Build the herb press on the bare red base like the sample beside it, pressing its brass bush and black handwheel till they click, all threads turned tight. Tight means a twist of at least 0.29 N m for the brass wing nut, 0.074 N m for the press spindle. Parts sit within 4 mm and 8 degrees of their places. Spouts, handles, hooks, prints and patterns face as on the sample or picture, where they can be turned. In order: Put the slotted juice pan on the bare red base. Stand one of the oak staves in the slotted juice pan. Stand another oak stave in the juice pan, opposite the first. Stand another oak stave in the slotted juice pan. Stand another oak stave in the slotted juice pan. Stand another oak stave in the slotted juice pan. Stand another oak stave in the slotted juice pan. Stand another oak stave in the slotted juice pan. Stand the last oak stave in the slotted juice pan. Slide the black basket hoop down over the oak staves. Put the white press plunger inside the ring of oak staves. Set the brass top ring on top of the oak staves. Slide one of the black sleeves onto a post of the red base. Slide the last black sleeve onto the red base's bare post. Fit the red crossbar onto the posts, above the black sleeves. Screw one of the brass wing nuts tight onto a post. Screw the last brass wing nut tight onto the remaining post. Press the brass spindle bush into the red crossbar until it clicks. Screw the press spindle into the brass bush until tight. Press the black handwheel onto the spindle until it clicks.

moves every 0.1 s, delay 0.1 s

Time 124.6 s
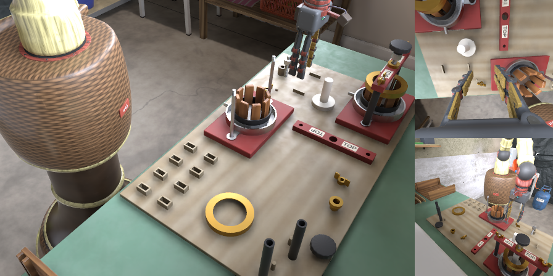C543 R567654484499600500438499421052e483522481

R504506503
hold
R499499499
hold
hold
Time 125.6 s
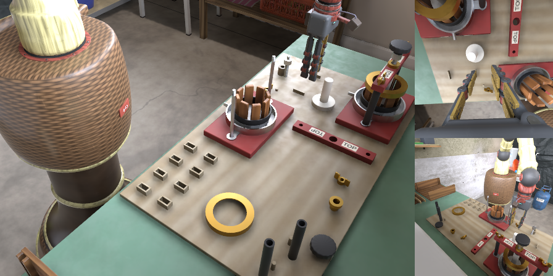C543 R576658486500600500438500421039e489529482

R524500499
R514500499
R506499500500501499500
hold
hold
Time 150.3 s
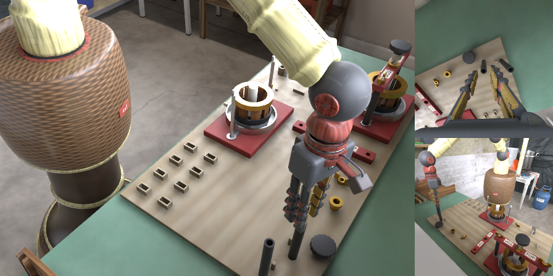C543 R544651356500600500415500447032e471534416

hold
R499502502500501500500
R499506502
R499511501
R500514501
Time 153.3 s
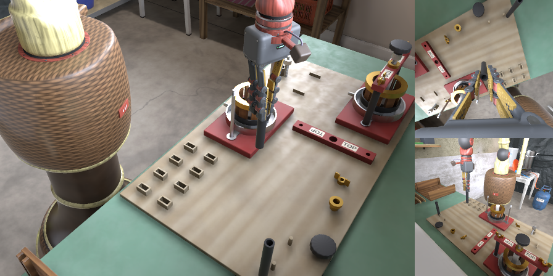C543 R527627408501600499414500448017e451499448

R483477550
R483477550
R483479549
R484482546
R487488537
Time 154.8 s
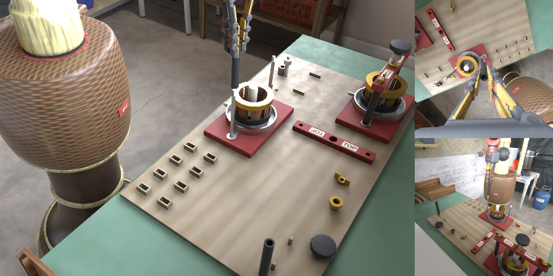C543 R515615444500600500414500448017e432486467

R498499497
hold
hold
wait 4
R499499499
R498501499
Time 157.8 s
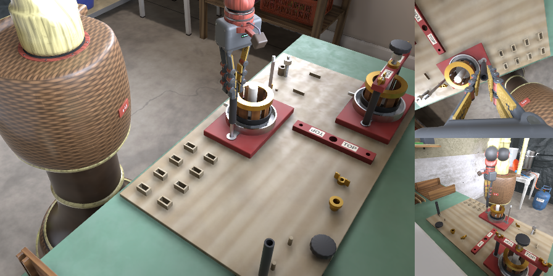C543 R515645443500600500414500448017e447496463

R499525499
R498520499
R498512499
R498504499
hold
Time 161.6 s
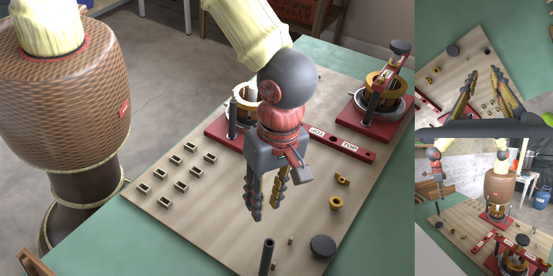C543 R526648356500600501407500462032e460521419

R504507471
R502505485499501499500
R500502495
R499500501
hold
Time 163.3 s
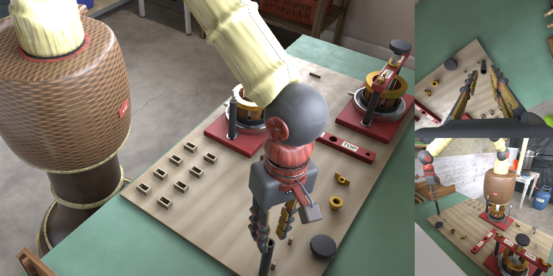C543 R527653346500600500407500464032e463531411

R499517502
R499517502500501500478
R499510501
R500504501499500500500
hold
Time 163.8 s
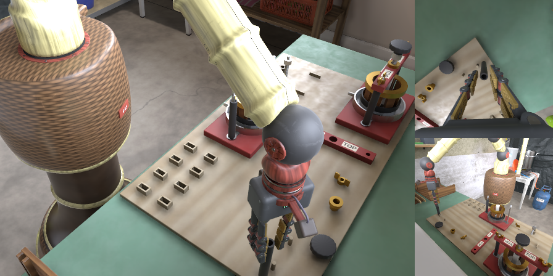C543 R528661346500600501406500465032e464536409

hold
hold
hold
hold
R499493502
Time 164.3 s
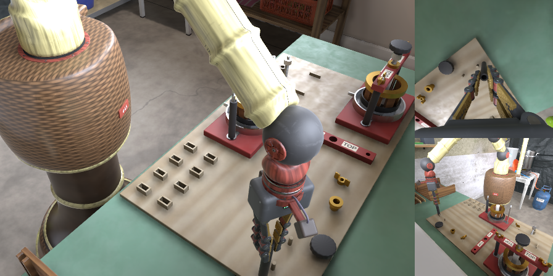C543 R528662346500600500407500464017e465536409

R499488504
R500480510
R501474519
R503471531
R504473541
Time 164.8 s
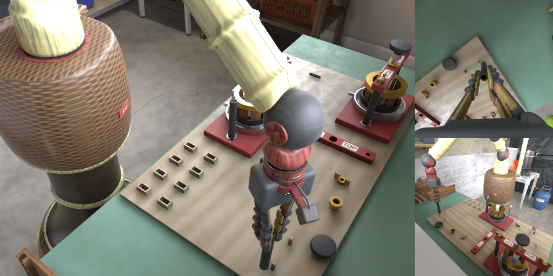C543 R528655349500600500407500464017e463530413

R505477548
R506480550
R506483551
R505483552
R505482552
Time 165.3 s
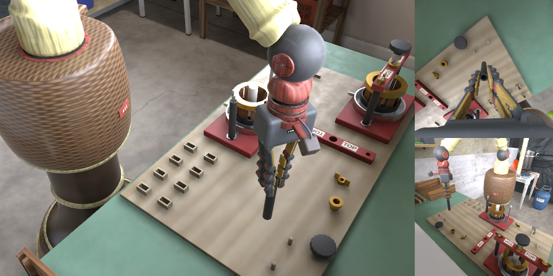C543 R531645373500600499407500464017e462516427

R505482552
R506483552
R506483552
R506483552
R506483552
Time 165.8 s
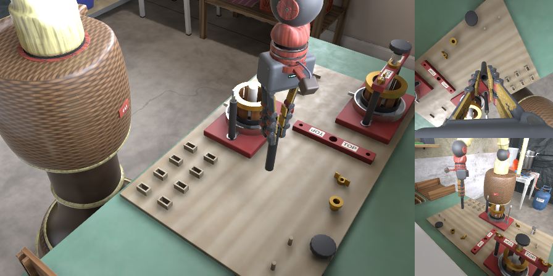C543 R534636400500600499407500464017e459506443

R505483552
R505483552
R505483551
R506483551
R506483551
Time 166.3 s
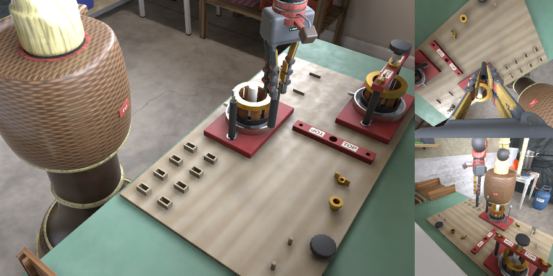C543 R538628428500600499407500464017e456499457

R506483551
R505482550
R505483550
R505483550
R506483550
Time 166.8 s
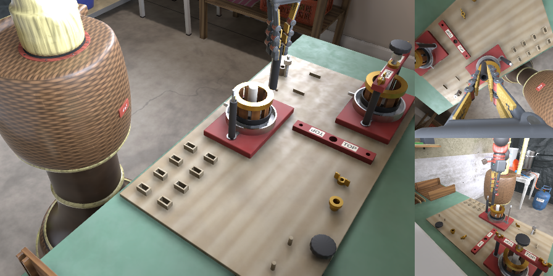C543 R541620455500600499407500464017e453495469

R506484548
R505488545
R503493536
R502497526
R501500513
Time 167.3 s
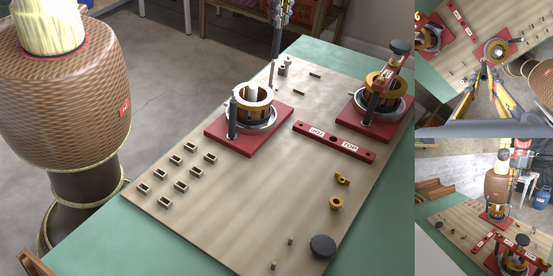C543 R544614479500600499407499464017e452494478

R499501504
hold
hold
hold
R499498500
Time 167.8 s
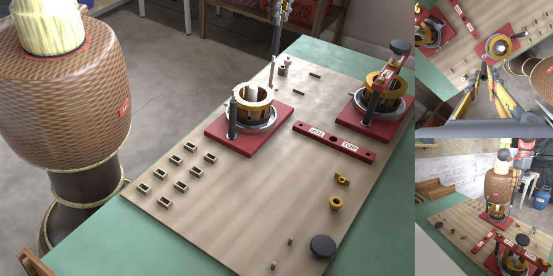C543 R544615483500600500407500464017e453494479

hold
hold
R498498498
R498498497
hold
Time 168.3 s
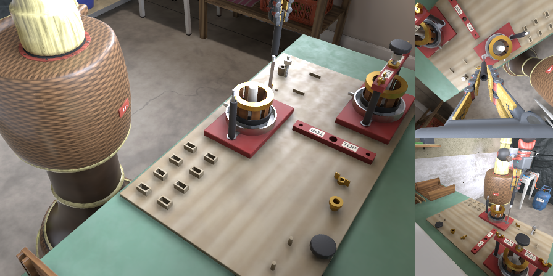C543 R545615483500600500407500464017e453494479

hold
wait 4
R499499499
R499501500
R499503500
R498503500
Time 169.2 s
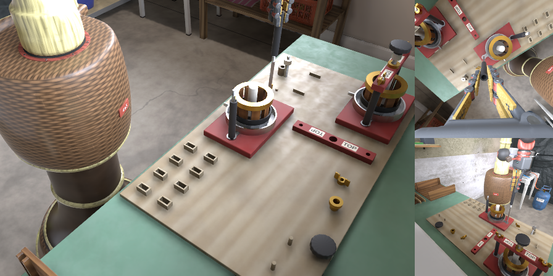C543 R545616483500600500407500464017e453494479

R498503500
R498503499
R499503499
R499502499
R499501499
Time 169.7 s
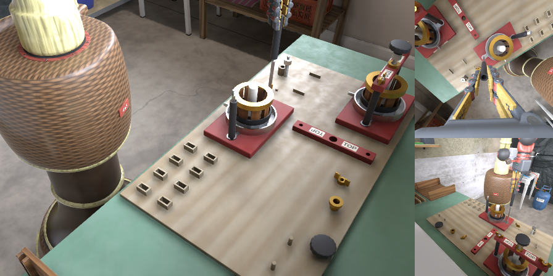C543 R545618483500600500407500464017e454495479

R498500499
hold
hold
hold
R499501500
R499508500
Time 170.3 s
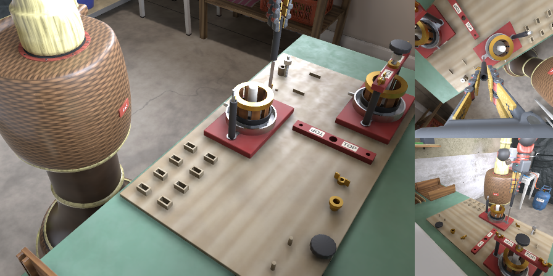C543 R545619483500600500407500464017e454495479

R499517499
R499524499
R498528499
R498530499
R498530499
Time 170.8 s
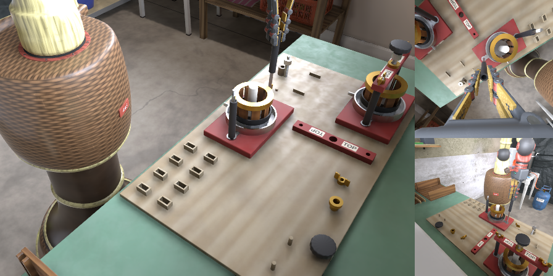C543 R545631483500600500407500464017e459499480

R499529499
R498529499
R499530500
R499528500
R499525499
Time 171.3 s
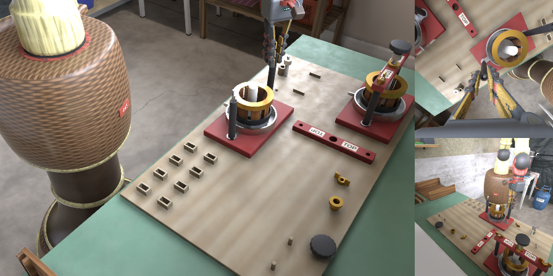C543 R545648483500600500407500464017e466507480

R499519499
R499511499
R499504500
hold
hold
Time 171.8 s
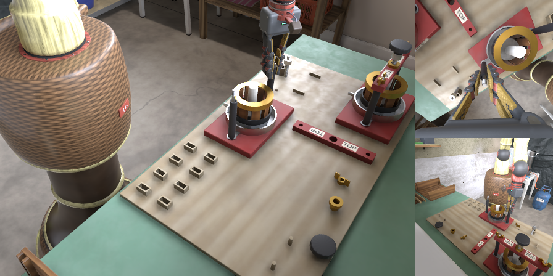C543 R545656483500600500407500464017e471512480

hold
R499498499500500500511
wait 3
R498498499
hold
hold
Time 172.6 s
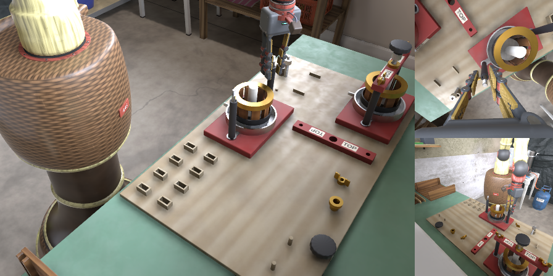C543 R545656483500600500407500464028e471512480

hold
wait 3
R499494500
R499487500
R499475499
R499466498
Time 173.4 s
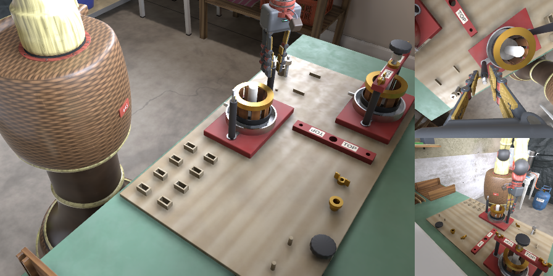C543 R545653483500600500407500464028e470510480

R502459496500498500500
R505461493500497500515
R513476486500495500500
R520494479500492501500
R525514474500489501500
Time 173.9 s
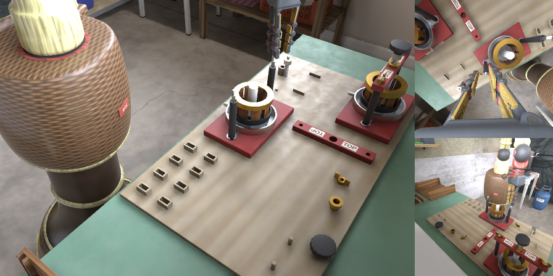C543 R548637479500600500409500459028e464503478

R528525471500488500500
R527531470500488499500
R527531470500489499500
R527532471500488499500
R527532471500488499500
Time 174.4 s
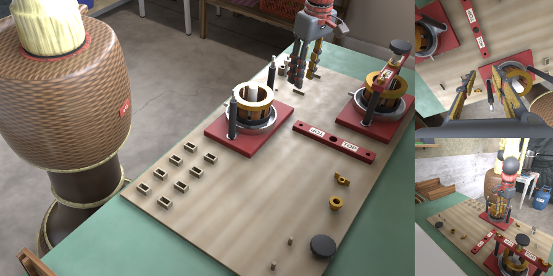C543 R564651464499600500419499441043e478517471

R528532470500488499500
R528532470500488499500
R527532471500489498500
R525531473500489498500
R520526478500491498500
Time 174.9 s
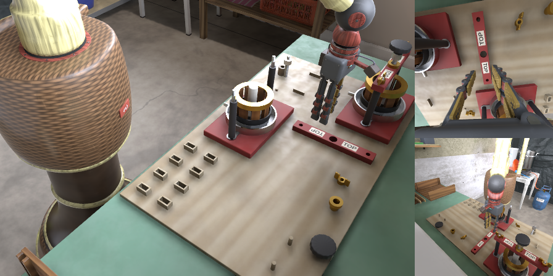C543 R579668449499600501434500425043e492537463

R515521483499493499500
R508513491
R503506496
R500501499
R499499499500500499500
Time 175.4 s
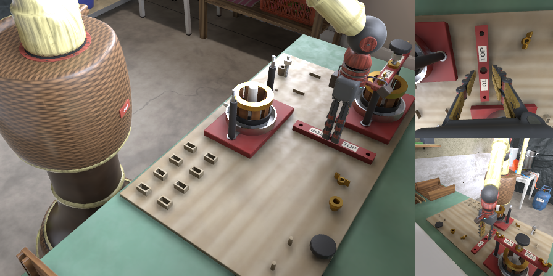C543 R585677443499600500440499420043e498550459

hold
hold
R499503500
R499508500
R499515500
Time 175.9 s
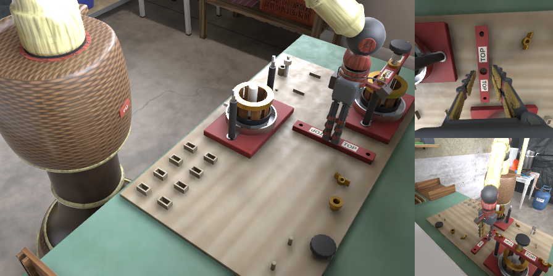C543 R585678443500600500440500420043e498551459

R499517499500500499479
R498513499
R498505499
R499499500
R499498500
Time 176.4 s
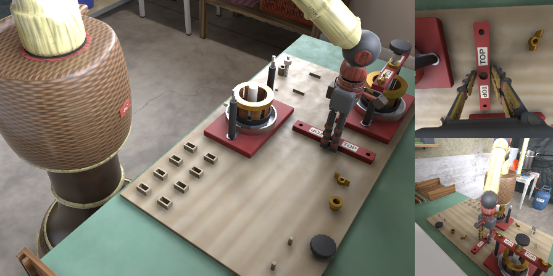C543 R585685442500600500440500420038e499555458

hold
hold
hold
R498494500
R497487500500502500500
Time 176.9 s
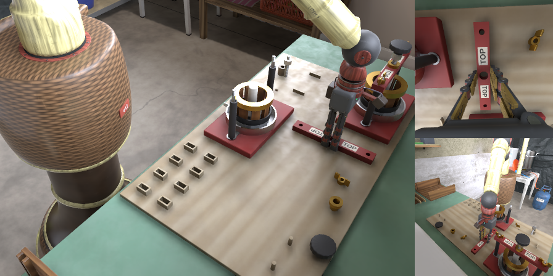C543 R585685443500600500440500420031e499556458

R491475502500507500500
R484465505500512500500
R476456508500518500500
R470452510500522501500
R468451511500525501500
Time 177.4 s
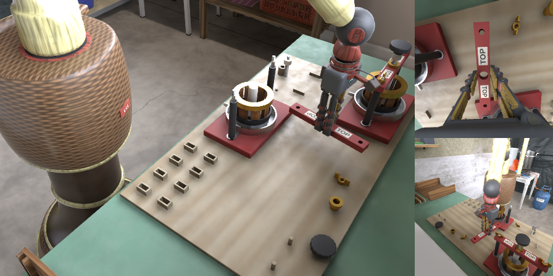C543 R578671445501600500425500434031e494542460

R466453512501527501500
R466453512501527501500
R466453511500527501500
R466455511500527501500
R465461512501527501500
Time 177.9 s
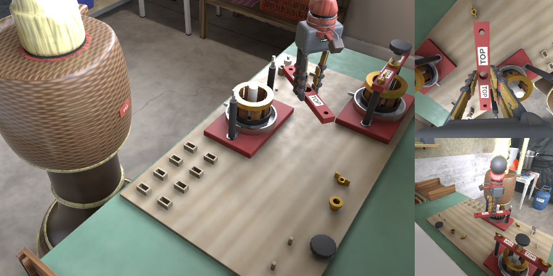C543 R561647452501600499403501477031e477517465

R465470512501527501500
R466479511500528501500
R466488511500528501500
R466495512500527501500
R466497512501526501500
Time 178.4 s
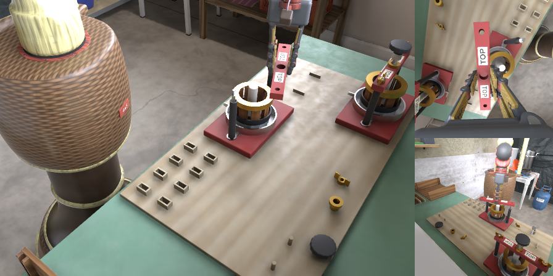C543 R543636458501600499404501527031e462502469

R468497510501524501500
R474499508500519500500
R481501506500514500500
R490501503500508501500
R495501500
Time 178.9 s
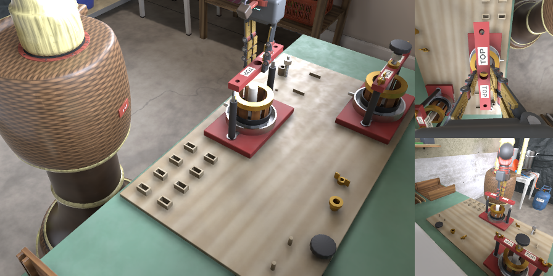C543 R530637463501600500419501559031e453497471

R498501499500501500500
hold
R498497500
hold
hold
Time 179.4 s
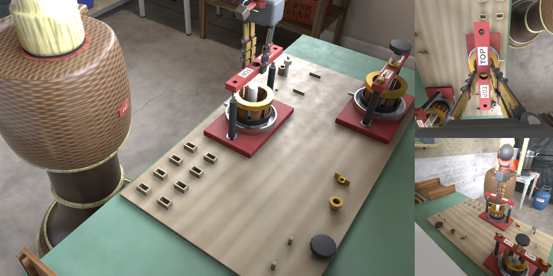C543 R530638463500600500420500560031e453497471

hold
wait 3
R499498499
R499500499
R499502499
R499503499
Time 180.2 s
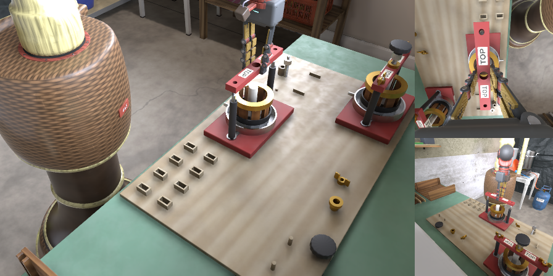C543 R530639463500600500420500560031e453498471

R499503499
R499503499
R499503500
R499502500
R499502499
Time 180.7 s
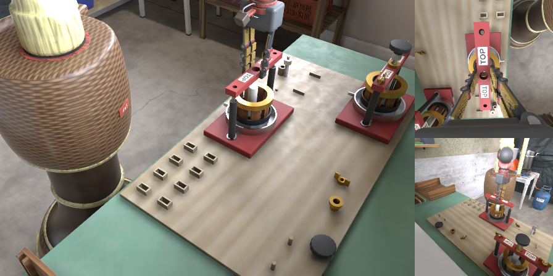C543 R530642463500600500420500560031e455499471

R499503499
R498503499
R499503500
R498504499
R499497499
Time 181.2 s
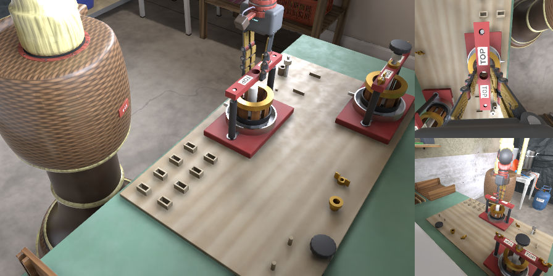C543 R530644463500600500420500560031e456500471

hold
hold
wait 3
R499499500
R499501499
R498503499
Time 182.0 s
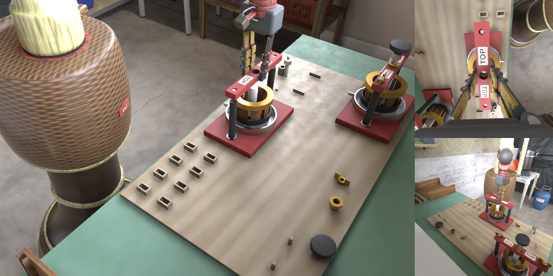C543 R530644463500600500420500560031e456500471

R498505499
R498508499
R499498499
hold
hold
